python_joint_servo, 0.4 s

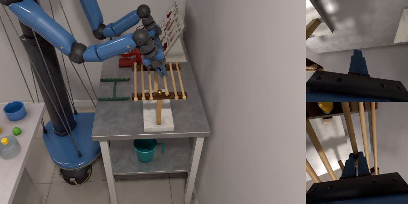R joints -19 37 79 5 -89 80, 688 19 249, 40 24 -88, 76 45 47, 11. L joints 10 8 118 2 -100 -4, 541 290 216, 45 5 -89, -10 100 0, 0. Torso joints 744. Base. Camera 1102 -927 989, -33 67 -67, 89 45 1
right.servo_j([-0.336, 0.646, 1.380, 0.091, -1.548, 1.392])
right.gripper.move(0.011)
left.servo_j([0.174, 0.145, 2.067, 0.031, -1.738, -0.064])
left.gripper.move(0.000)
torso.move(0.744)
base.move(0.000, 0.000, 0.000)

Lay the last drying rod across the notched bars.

right.servo_j([-0.335, 0.648, 1.312, 0.096, -1.472, 1.395])
right.gripper.move(0.000)
left.servo_j([0.174, 0.144, 2.069, 0.031, -1.739, -0.064])
